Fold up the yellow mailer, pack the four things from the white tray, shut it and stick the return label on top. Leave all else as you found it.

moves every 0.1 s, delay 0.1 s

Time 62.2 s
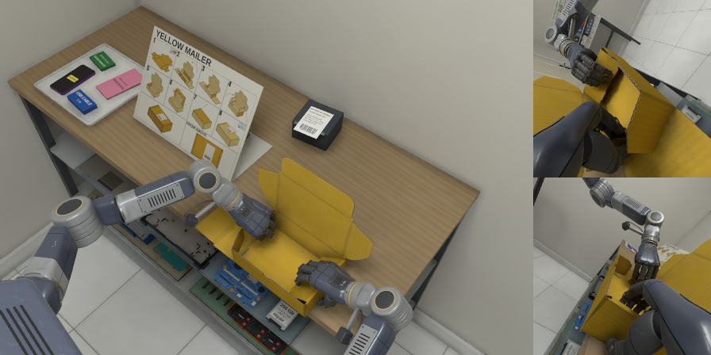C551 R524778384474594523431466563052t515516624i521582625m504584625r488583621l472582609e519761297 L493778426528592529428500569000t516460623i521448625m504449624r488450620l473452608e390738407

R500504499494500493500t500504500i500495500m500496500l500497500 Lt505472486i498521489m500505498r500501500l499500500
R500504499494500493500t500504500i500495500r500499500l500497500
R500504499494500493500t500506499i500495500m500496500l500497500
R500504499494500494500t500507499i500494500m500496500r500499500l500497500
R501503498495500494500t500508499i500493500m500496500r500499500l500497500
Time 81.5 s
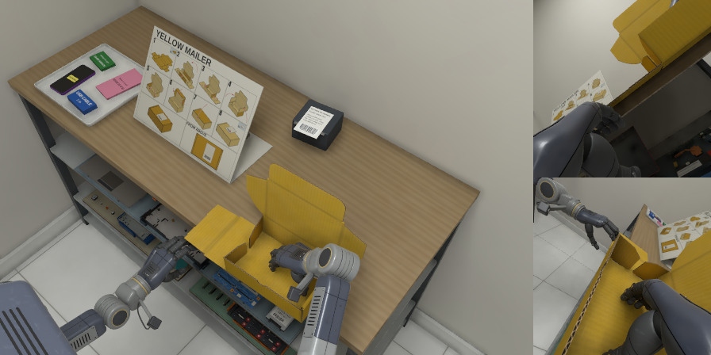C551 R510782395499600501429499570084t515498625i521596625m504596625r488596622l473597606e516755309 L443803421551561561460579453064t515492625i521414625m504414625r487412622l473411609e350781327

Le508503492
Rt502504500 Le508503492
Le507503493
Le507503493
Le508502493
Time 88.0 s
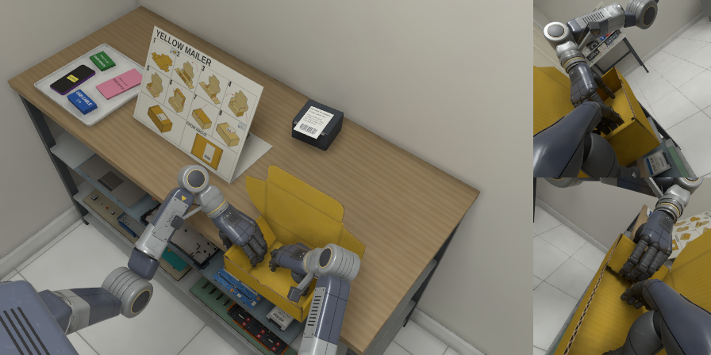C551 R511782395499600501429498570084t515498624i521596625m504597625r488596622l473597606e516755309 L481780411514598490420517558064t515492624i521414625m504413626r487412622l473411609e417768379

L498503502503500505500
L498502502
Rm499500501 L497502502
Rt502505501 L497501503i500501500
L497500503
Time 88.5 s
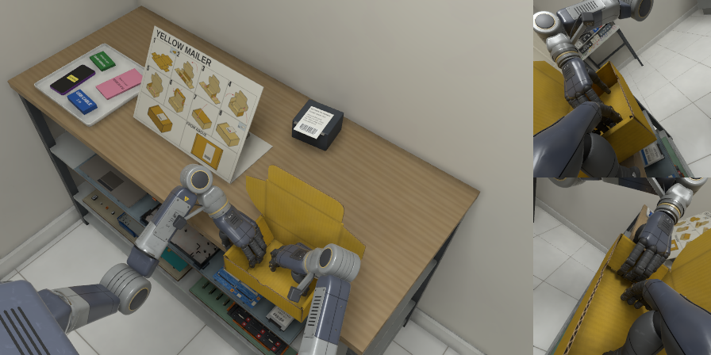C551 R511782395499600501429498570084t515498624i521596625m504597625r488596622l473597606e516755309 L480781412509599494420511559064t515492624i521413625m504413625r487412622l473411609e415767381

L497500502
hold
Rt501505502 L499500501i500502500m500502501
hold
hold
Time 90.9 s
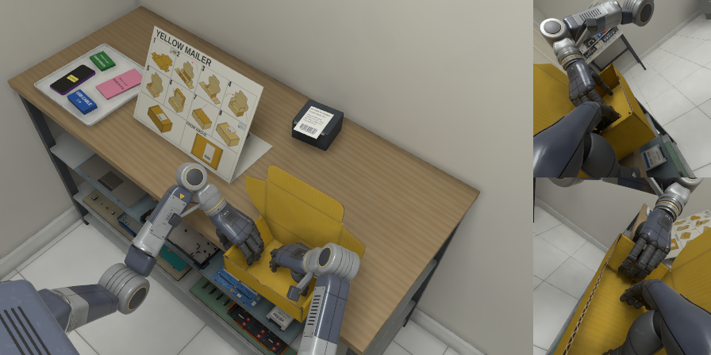C551 R510782396499600501429499571082t515498624i521593626m504596625r488596622l473597606e516755309 L479780413513599491420516558064t515493624i522414625m504414625r487412622l473411609e414768381

Ri500502500 Li499501500
Rt500502500
Rt500503500
Rt500507501i500499500m500498501
hold
Rt500505501i499500500m500499501
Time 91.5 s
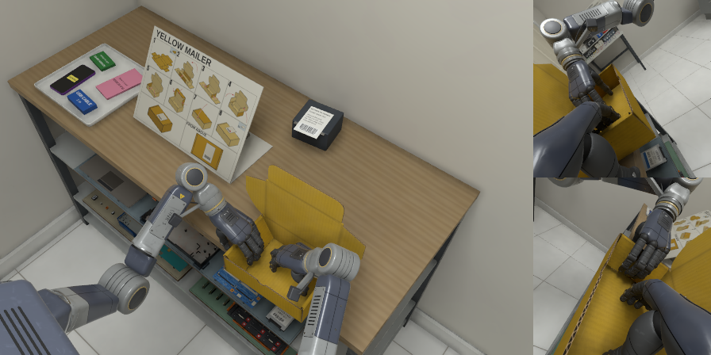C551 R511782396499600501429499571082t515498625i521593626m504596625r488596622l473597606e516755309 L479780413513599491420516558064t515493624i521414625m504414625r487412622l473411609e414768381

Ri500501500 Lm500501501
hold
Ri500499500 Li500501501
Rt500506501 Lm500501500
hold
Lm500501499
hold
L500500500
L500499500
Li500501499
hold
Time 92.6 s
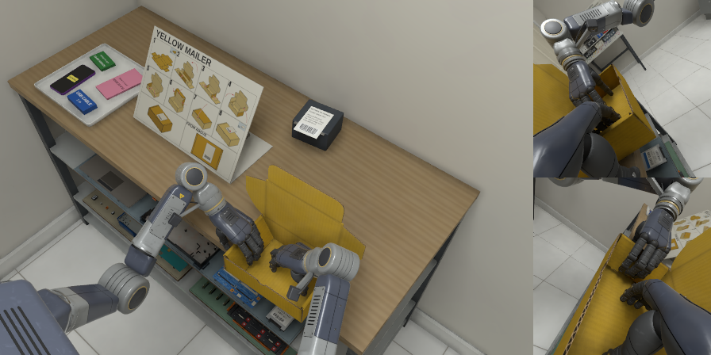C551 R510782396499600501429499571082t515498625i521593626m504596625r488596622l473597606e516755309 L479780413513599491420516558064t515493624i521413626m504413625r487412622l473411609e414768381

Lm500502500
hold
Li500502500
hold
hold
hold
hold
hold
hold
Li501501501
hold
hold
Li500502500
hold
hold
Li499501500
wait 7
Lm500501500
hold
Li500501499
hold
hold
hold
hold
hold
hold
Li501500501
hold
hold
Li500501500
hold
Lm500501499
Lr500501500
Lt500496500i499500500m500501500r500505500l500504500
L500501500501500501500m500500501
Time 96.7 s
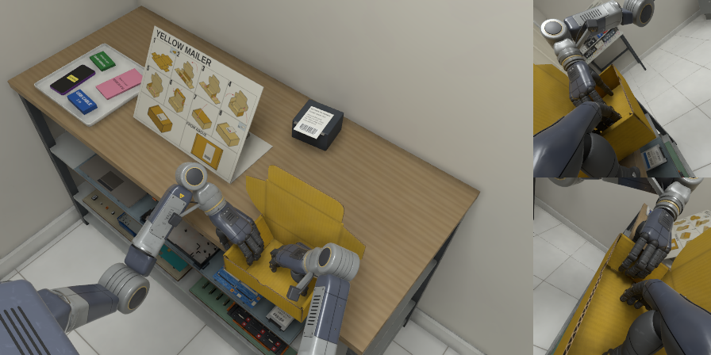C551 R510782396499600501429499571082t515498625i521593626m504596625r488596622l473597606e516755309 L479780413513599491420516558064t515493624i522413625m504413625r487413622l473411609e414768381

L500502500t500496500r500505500l500504500
L500503500t500496500r500499500l500504500
L500503500500500501500t500496500r500499500l500504500
Lt500496500l500504500
Lt500496500l499503500
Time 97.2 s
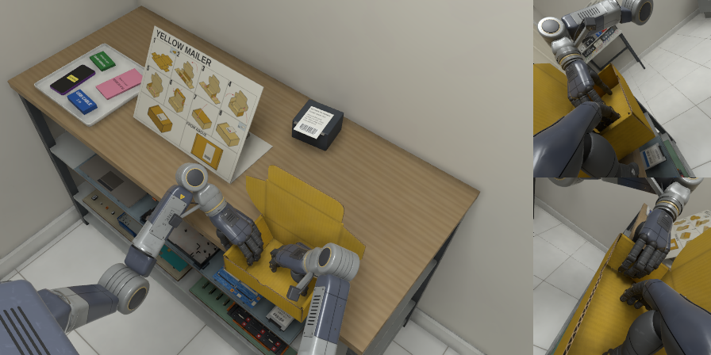C551 R510782396500600501429499571082t515498625i521593626m504596625r488596622l473597606e516755309 L479780412512599492420514559059t515487625i521413625m504413626r487415622l473419610e414768381

Ll499504500
Lt500497500l500499500
Lt500497500l500498500
L500500501t500497500
Lt500497500
Lt500497500l500499500
Lt500497500
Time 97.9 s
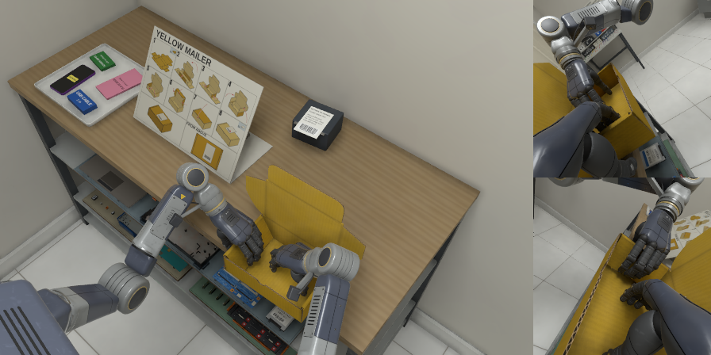C551 R510782396500600501429499571082t515498625i521593626m504596625r488596622l473597606e516755309 L479780413511599492420514559052t515480625i521413625m504413626r487414622l472419609e414767381

Lt500497500
Lt500497500l500499500
Lt500497500
Lt500497500
Lt500497500l500499500
Lt499497500
Lt499497500
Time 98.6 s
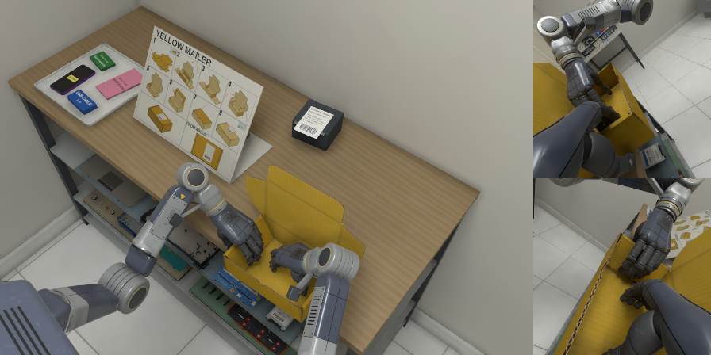C551 R510782396500600501429499571082t515498625i521593626m504596625r488596622l473597606e516755309 L479780413511599492420514559046t516474625i521413625m504413626r487414622l473417609e414767381

Lt500497500l500499500
Lt500497500
Lt500497500
Ll500499500
Lt500498500
Lt500498500
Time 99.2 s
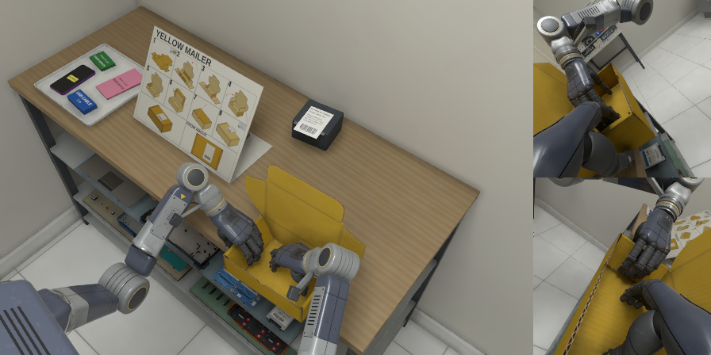C551 R510782396500600501429499571082t515498625i521593626m504596625r488596622l473597606e516755309 L479780413511599492420514559040t515468625i521413625m504413626r487414622l473415609e414767381

hold
Lt500498500i500508500m500508500r500509500l499504500
Li501510501m500511500r499510501l498514502
Li504507502r495507502l498514501
Lt500497499m500504500r496507502l499514500
Li503502501m499500500r496507502l501513499
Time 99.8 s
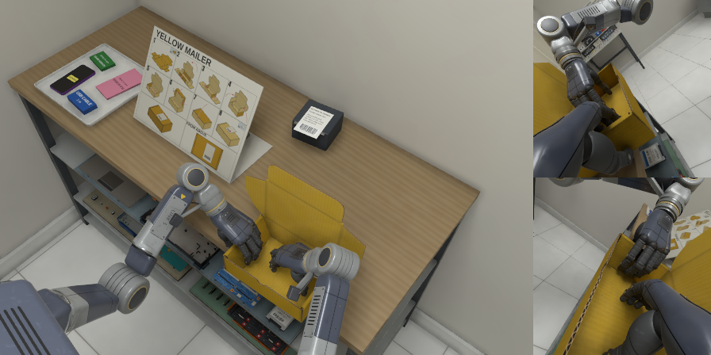C551 R510782396499600501429499571082t515498625i521593626m504596625r488596622l473597606e516755309 L479781413511599492420514559031t515467625i523421627m504422626r484422623l470427611e414767381

Lt500498500m500502500r501508501l501513499
Lr504510499l501513498
L499500501500499500500r506512497l502513498
Rt500507500m500498500 L499501501
Lr502512497l504509498
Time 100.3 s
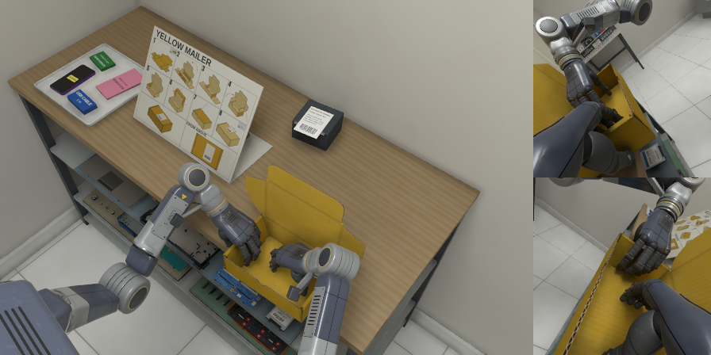C551 R511782395500600501429499571081t515498625i521593626m505596625r488596622l473597606e516755309 L480780412511599492421514559031t515469626i525422628m504424626r486432624l469436611e415767381

Lt500494499r500512497
Rt500505501i500499500
Rt500504501m499498501 Lr501510497
Rt500503501i500501500 Lt500495499i496517498m500506500r502507498l502505499
Rt500502500m500499501
L497501502i497515498m500506499
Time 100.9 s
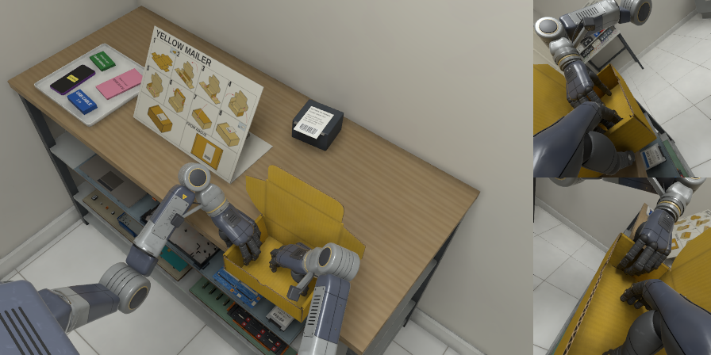C551 R511782395499600501429499571082t515498625i521594626m504596625r488596622l473597606e516755309 L480780412511599492421514560026t515470626i523431627m504427626r487433624l470436611e415767382

Rt500501500 Li499506498m500507499
hold
Lt500494498i499508498m500500499l502503499
Lt501480494i499515497m500503499r501508497
Ri500502500 Lt503468487i499522493m500507497r501510496
Lt504461482i498526491m500510497r501511496l502505499
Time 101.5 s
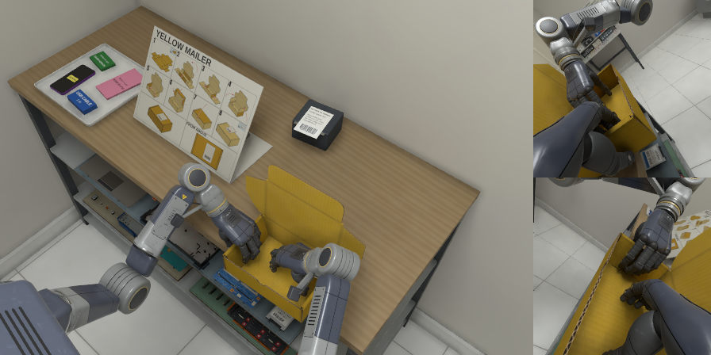C551 R511782395499600501429499571082t515498624i521594626m505596625r488596622l473597606e516755309 L480780412511599492421514559022t515470625i522433627m504432625r487433624l471436610e415767381

Lr501510496
Rt500501500 L499500501i498522492m501505498l501504499
Lt505468484i500517493m501503499
Lt505470485i500516493
hold
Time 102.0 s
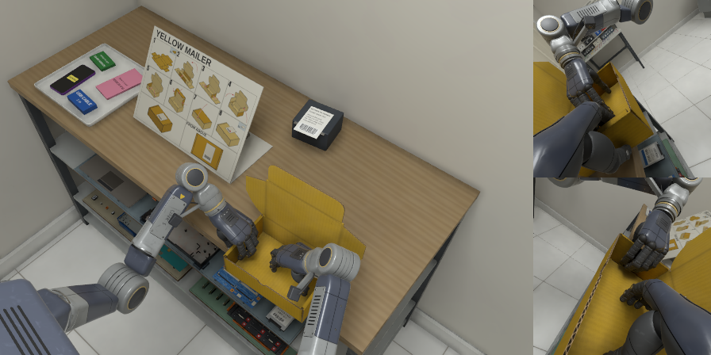C551 R511782396499600501429498571082t515497624i521592626m505595625r488596622l473597606e516755309 L478781413511599492420514558004t515461623i520443625m505440623r488441621l472440609e414768381

Lr500503499
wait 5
L500500500500500500500
Lt504471485i500515494m500502499
hold
L501500499
